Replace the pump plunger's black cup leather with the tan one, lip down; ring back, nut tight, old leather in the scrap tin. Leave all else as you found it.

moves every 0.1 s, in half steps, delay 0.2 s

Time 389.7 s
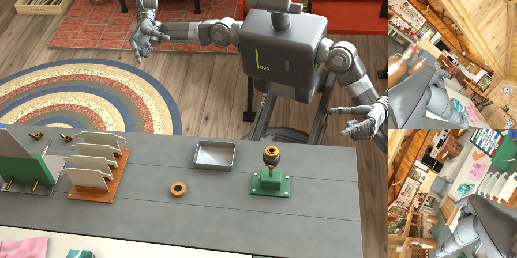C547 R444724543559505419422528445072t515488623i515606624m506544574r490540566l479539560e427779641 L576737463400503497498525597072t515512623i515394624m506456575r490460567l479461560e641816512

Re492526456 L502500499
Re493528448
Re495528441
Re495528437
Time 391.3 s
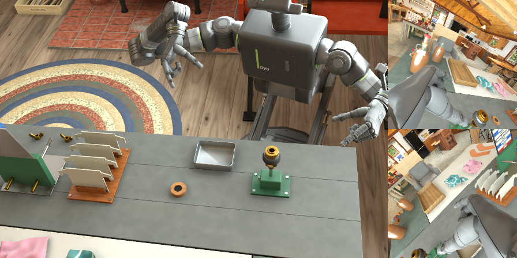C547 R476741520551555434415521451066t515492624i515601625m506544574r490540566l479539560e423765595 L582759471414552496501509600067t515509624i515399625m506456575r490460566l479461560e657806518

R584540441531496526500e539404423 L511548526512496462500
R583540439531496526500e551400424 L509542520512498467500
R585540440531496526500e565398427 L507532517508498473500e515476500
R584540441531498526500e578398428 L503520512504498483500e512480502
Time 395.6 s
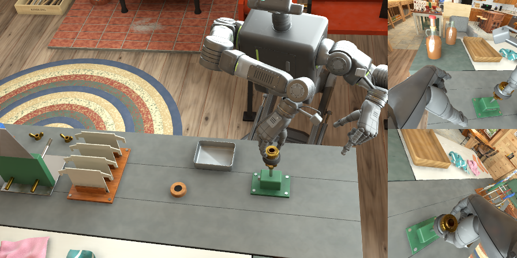C547 R533781477500600500412500452022t515521624i516572625m506544569r490540561l479540555e494730540 L585771477433574499499500600067t515509624i515399625m506456575r490460566l479461560e664796520

R499498503501420497500t503531490i505466488m500500497l500500498
R499498503501404497500t503529491i505468489m500500497r500501498l500501498
R499498503500396500500t501527492i505470490m500500497l500501498
R500498504500394500500t501525493i505472491m500501498r499501498
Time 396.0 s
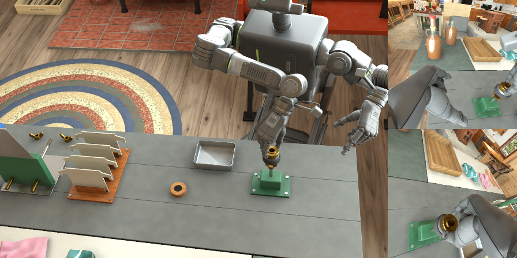C547 R533781477500600501445501416022t516521624i514572625m506544565r491540558l479540553e481729543 L585771477433574499499500600067t515509624i515399625m506456575r490460566l479461560e664796520

R501498502500394500500r499501499l500501499
R499498503499394498500t500524493
R502500504499394498500t501526493i503471491r500502499
R502498504499406498500t503528491i503469489
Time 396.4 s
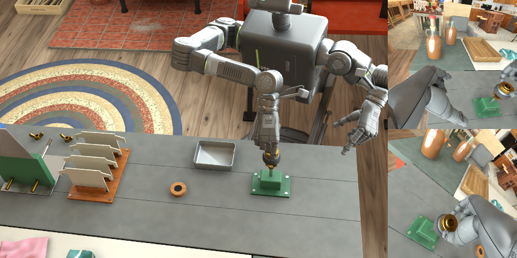C547 R533781477499600501505501400023t515521624i517572625m506545563r490541557l478541551e464737547 L585771477433574499499500600067t515509624i515399625m506456575r490460566l479461560e664796520

R499498503500442500500t503530490i503467488
Rt504531490
R502498504500496500500t505533489i501466487
Rt507535488i500464486
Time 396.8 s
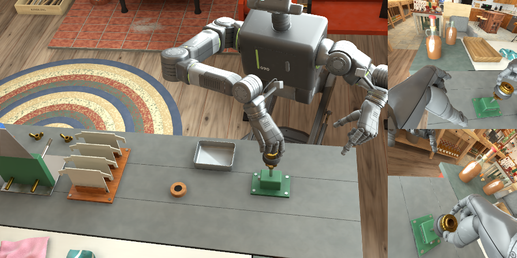C547 R533781477500600500554500416023t514521624i520571626m506545563r490543556l478542551e460744547 L585771477433574499499500600067t515509624i515399625m506456575r490460566l479461560e664796520

Rt507532490i502468488
R495500483500506500500t501515497i503485497
R492500456500514500500t497500500i503500500
R495500437500520500500t496501499i503503500
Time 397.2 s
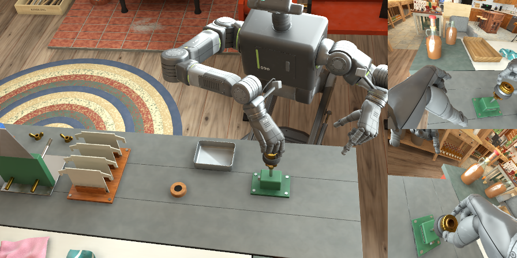C547 R533781476501600500554500416024t517518625i514570625m506545563r490543556l478542551e460745547 L585771477433574499499500600067t515509624i515399625m506456575r490460566l479461560e664796520

R502502432498520501500t495506499i502507501 L499500498502500499500
R526502450498520501500t501508500i502505501
R543498473498520501500t504504500i501505500
R548494506498520501500t506498500i499507500m500499505r500499502l500499501
